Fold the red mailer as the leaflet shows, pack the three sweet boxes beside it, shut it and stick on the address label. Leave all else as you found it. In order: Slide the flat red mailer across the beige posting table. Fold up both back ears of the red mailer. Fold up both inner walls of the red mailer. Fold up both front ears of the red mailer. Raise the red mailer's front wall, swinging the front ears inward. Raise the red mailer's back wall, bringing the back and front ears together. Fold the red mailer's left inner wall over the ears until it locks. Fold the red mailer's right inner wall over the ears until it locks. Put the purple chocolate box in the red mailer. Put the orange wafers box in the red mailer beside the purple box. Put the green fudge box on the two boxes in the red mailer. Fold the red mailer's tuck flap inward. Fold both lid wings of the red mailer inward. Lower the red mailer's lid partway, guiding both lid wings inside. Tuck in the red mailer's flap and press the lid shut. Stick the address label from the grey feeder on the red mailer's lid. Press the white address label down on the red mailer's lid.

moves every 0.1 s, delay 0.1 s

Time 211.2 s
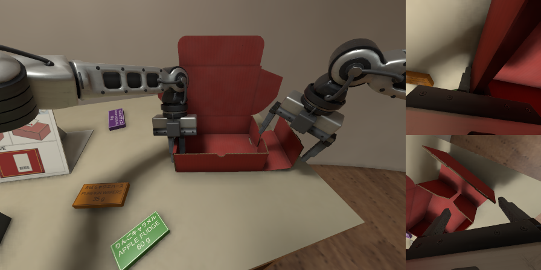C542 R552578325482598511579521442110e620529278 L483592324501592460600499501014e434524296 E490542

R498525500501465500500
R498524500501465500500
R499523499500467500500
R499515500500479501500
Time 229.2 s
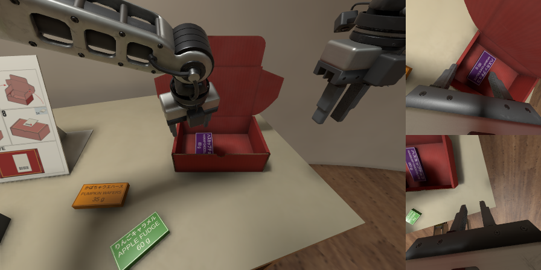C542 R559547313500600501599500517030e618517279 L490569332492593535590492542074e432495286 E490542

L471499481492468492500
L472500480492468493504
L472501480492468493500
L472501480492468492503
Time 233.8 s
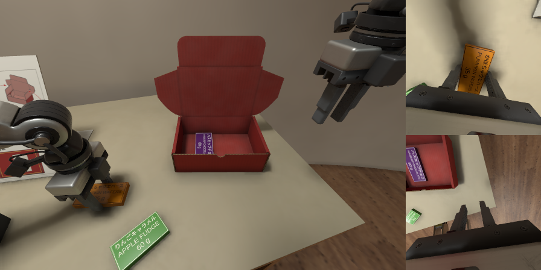C542 R559547313500600501599500517030e618517279 L440594299500600500495500600054e385512261 E490542

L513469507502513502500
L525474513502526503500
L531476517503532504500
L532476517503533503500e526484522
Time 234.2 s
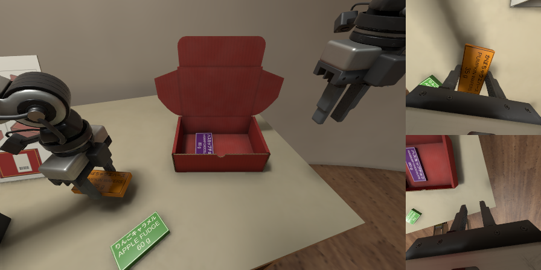C542 R559547313500600501599500517030e618517279 L445583302498600502514498599054e388507263 E490542

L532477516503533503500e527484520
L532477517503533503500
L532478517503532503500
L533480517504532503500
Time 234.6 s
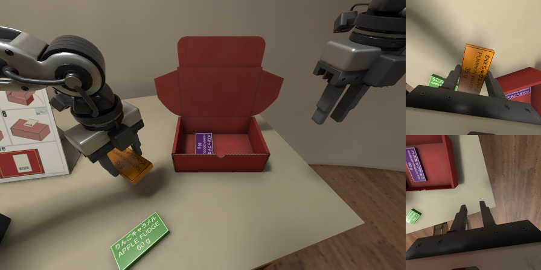C542 R559547313500600501599500517030e618517279 L459573309495600508559496581054e399501272 E490542

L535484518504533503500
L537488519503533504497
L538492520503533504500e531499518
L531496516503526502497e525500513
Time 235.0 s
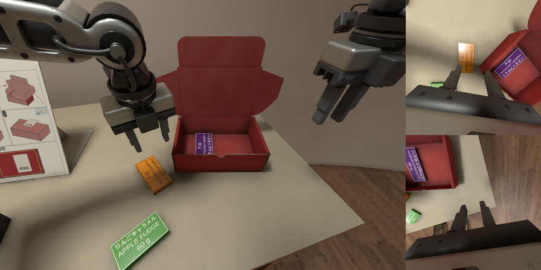C542 R559547313500600501599499517030e618517279 L476565318496599516592498538050e415499282 E490542

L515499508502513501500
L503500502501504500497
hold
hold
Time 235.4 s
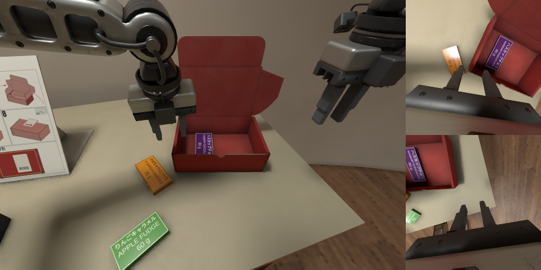C542 R559547313500600501599500517030e618517279 L482565321498598519598499521044e418499283 E490542

L491505498497493499512
L481510497494485498527
L477512496493482498500
L478512496494482498503
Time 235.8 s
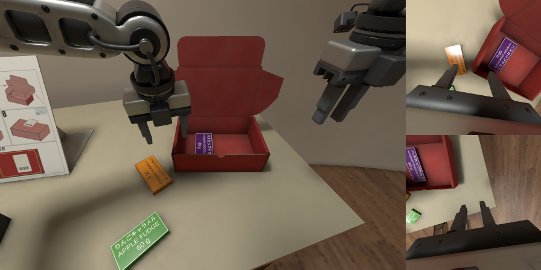C542 R559547313500600501599500517030e618517279 L478567320497599514595498531071e415501283 E490542

L479513495494483497500
L479515496493483497500
L482517497494485498500
L486517498496489499500
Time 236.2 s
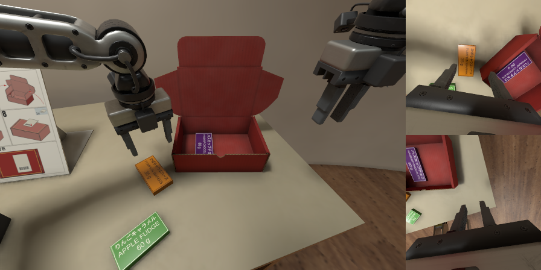C542 R559547313500600501599500517030e618517279 L469572319499600504584499554074e408505281 E490542

L492511498498494499500
hold
hold
L501500500
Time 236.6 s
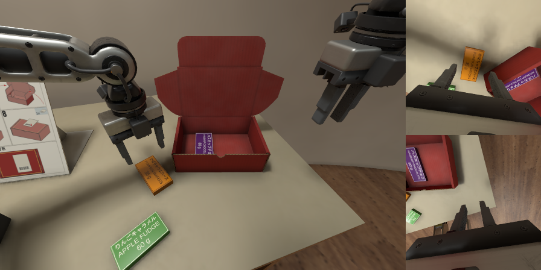C542 R559547313500600501599500517030e618517279 L465577318500600500578500563074e405508280 E490542

hold
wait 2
L501500501
hold
hold
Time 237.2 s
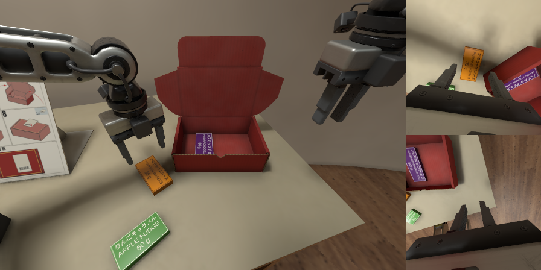C542 R559547313500600501599500517030e618517279 L466577318500600500578500563074e405507280 E490542

hold
L507485508
L516471517e520486506
L522467523
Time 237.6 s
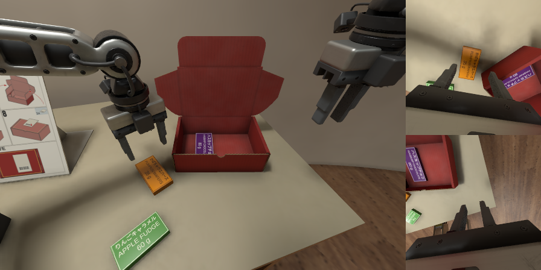C542 R559547313500600501599500517030e618517279 L468573320500600500578500563074e407507281 E490542

L524474525500502500500
L526489528500510500500
L528505529500520500500
L526520527500528500500
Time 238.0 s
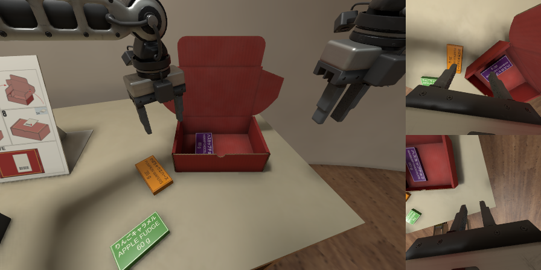C542 R559547313500600501599500517030e618517279 L480565333500600500586500551074e423505288 E490542

L521528523500532500500
L515528517500533500500
L511522512501531500500
L506512506501520500500
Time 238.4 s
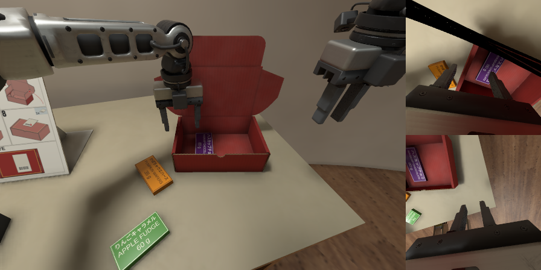C542 R559547313500600501599500517030e618517279 L486575340500600499599500512074e431513293 E490542

hold
hold
hold
hold
hold
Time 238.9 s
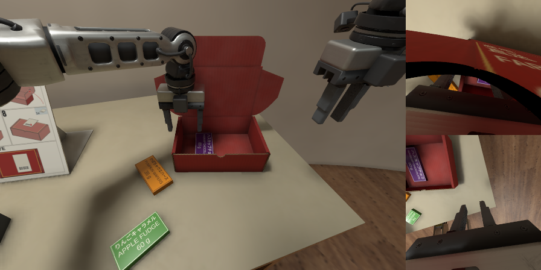C542 R559547313500600501599500517030e618517279 L487577341500600500600500500074e433516294 E490542

L500513500500499500497
L500527500
L500534500500498500497e501513503
L500532500
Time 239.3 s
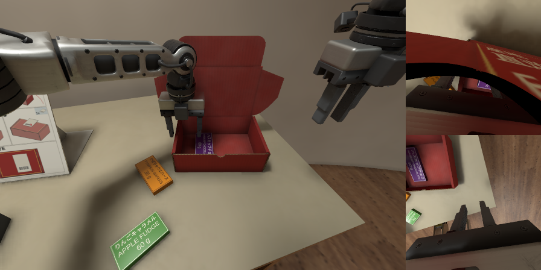C542 R559547313500600501599500517030e618517278 L487586341500600500600500502068e433520295 E490542

L501525500
L500518500
L499514500500499500497
hold
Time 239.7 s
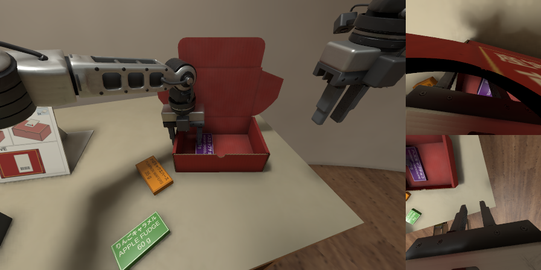C542 R559547313500600501599500517030e618518279 L488592342502600501600498502064e433523296 E490542

L497514500499499503497
hold
L496513500500500504497
hold
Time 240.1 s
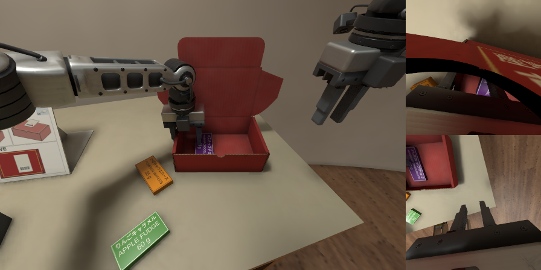C542 R559547313500600501599500517030e618518279 L488592342503600501600497503060e433523296 E490542

hold
L496513500499499504500
hold
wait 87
L496502499499499504503
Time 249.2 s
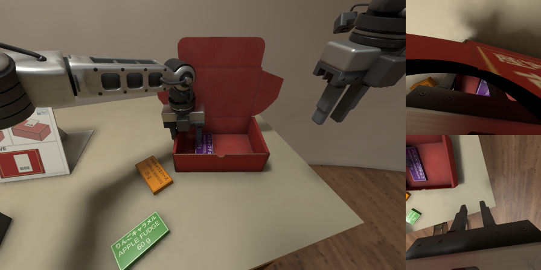C542 R559547313500600501599500517030e618518279 L489591342503600501600497503060e433523296 E490542

L496489499499499504510
L497472500500500503500
L498458500501500501516
L497454498
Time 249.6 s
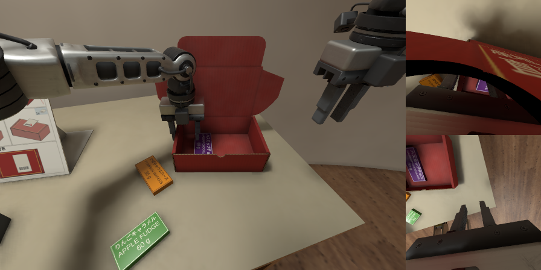C542 R559547313500600501599500517030e618517279 L487584341500600500600500503058e433520295 E490542

L495458494
L485473483
L474490473499498501500e466486486
L468499468500488500500e460487482
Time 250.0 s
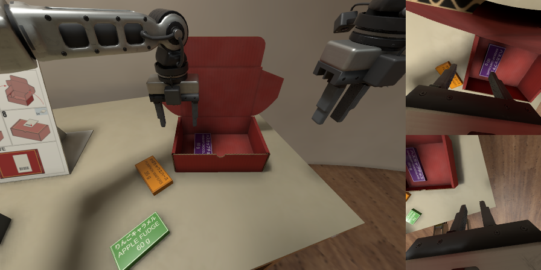C542 R559547313500600501599500517030e618517279 L483569336500600500600500503074e428511292 E490542

L468502467500477500500
L469508467499471500500
L471514470499470500500
L479518479500471500500
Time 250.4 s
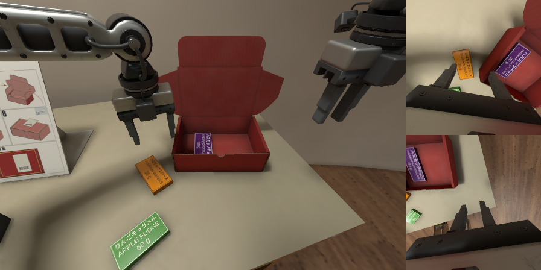C542 R559547313500600501599500517030e618517279 L469571322500600500593500536074e411506284 E490542

L488518488500473500500
L496512495499482500500
hold
L500501500
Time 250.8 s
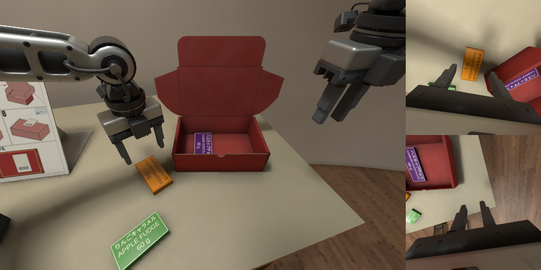C542 R559547313500600501599500517030e618517279 L465577318500600500577500564074e405507280 E490542

hold
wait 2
L500513500500500500497
L500527499e502508505
L500534499500501500497
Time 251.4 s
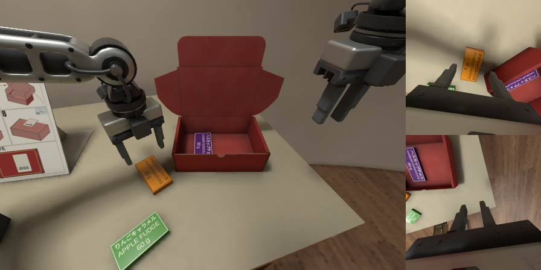C542 R559547313500600501599500517030e618517279 L465581318500600500577500564071e405509281 E490542

L501532499500501500497
L501526499500501500497
L500518500
L500509500
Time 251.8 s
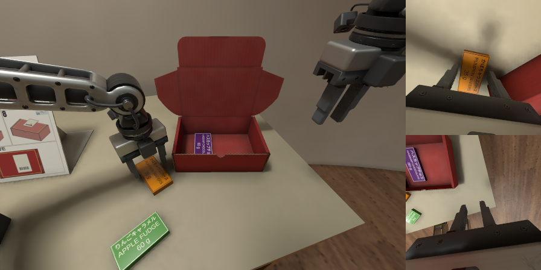C542 R559547313500600501599500517030e618517278 L465592317500600500578500563067e406514283 E490542

hold
L500501500
L500500500500500500497
hold
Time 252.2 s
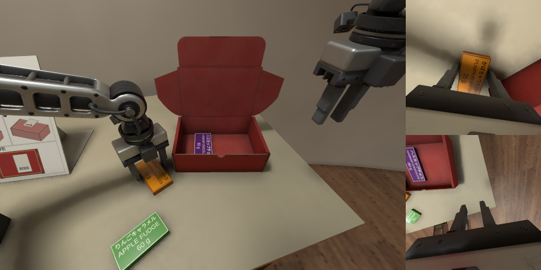C542 R559547313500600501599500517030e618517279 L465595317500600500578500562067e406515284 E490542

L500500500500500500497
hold
L499500500500500500497
hold
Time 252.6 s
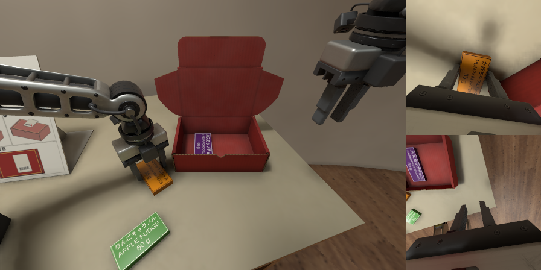C542 R559547313500600501599500517030e618517279 L465595317500600500578500562058e406515284 E490542

L500500500500500500497
hold
L500500500500500500497
hold
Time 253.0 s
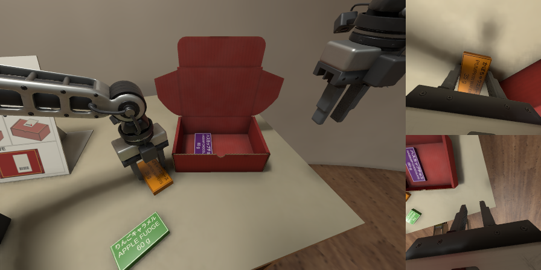C542 R559547313500600501599500517030e618517279 L465595317500600500578500562055e406515284 E490542

hold
hold
L500486500500500500497
L501470500501501500500
L506457503503509501500
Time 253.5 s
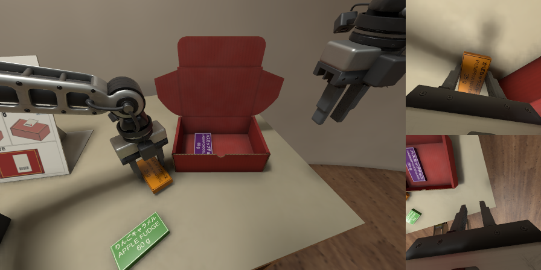C542 R559547313500600501599500517030e618517278 L465591317500600500578500562054e406514283 E490542

L513452507505517502500e509476496
L521452510506521502500e517476500
L528457513506522502500e522480504
L537470517506522502500
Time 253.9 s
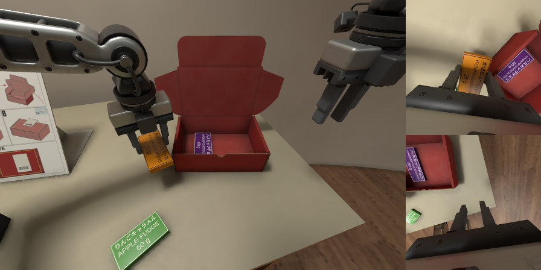C542 R559547313500600501599500517030e618517279 L473569321499600509593498537054e411503282 E490542

L545482520507522503500
L549492521507522503500
L550498522506521502500
L550501522504515501500
